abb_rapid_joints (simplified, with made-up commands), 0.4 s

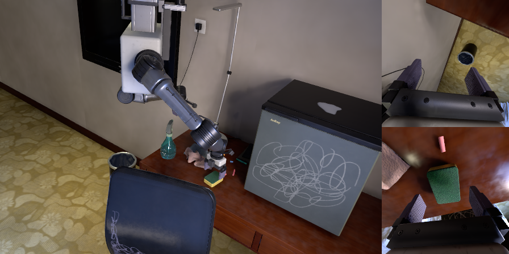R joints 58 37 -111 93 -124 54 -151, 402 -200 829, 0 0 -100, 69 -72 0, 94. L joints -32 -2 -2 132 146 98 144, 198 309 933, 2 52 -85, -51 -73 -46, 94. Torso joints 528. Base. Camera 175 -1485 1867, 5 86 -51, 100 -1 8
T_ROB_R: MoveAbsJ [57.7,36.7,-111.4,92.8,-124.4,54.0,-151.3], v10, fine, tool0;
T_ROB_R: g_MoveTo 94.0;
T_ROB_L: MoveAbsJ [-31.9,-2.1,-1.7,132.5,145.6,97.6,143.8], v10, fine, tool0;
T_ROB_L: g_MoveTo 94.0;
Set_torso [528.0];
Set_base [0.0,0.0,0.0];

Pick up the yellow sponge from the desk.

T_ROB_R: MoveAbsJ [54.4,33.8,-111.9,85.6,-124.4,50.1,-153.7], v100, fine, tool0;
T_ROB_R: g_MoveTo 70.0;
Set_base [-0.2,0.1,0.0];
